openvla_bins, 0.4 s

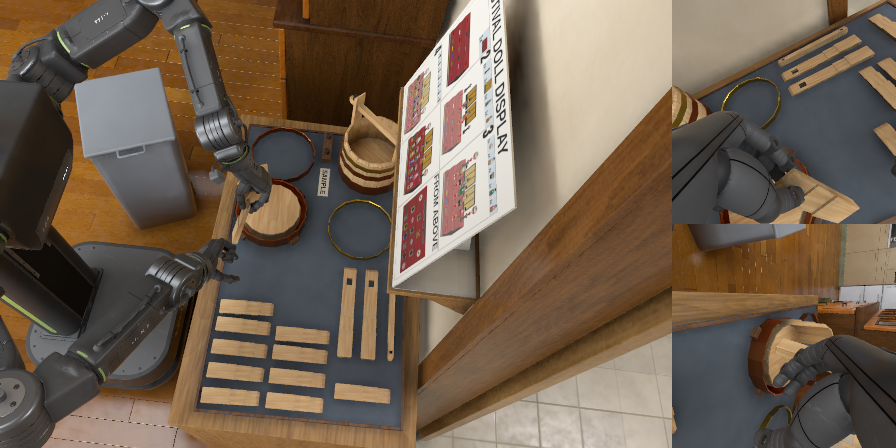R -212 91 1087, 59 35 73, -26 -77 58, 38, tips 13 14 105, 20 65 105, 5 65 105, -8 34 56, -18 32 50. L -184 -38 1113, -35 64 69, -93 -14 -34, 3, tips 13 -30 104, 20 -45 105, 5 -46 105, -9 -36 47, -18 -35 43. Base. Camera 1183, 6 -46 -89

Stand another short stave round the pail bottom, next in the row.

139 162 154 141 86 203 119 128 128 128 128 128 128 128 128 128 128 128 128 128 128 128 103 100 152 158 179 127 0 128 128 128 128 128 128 128 128 128 128 128 128 128 128 128 128 128 128
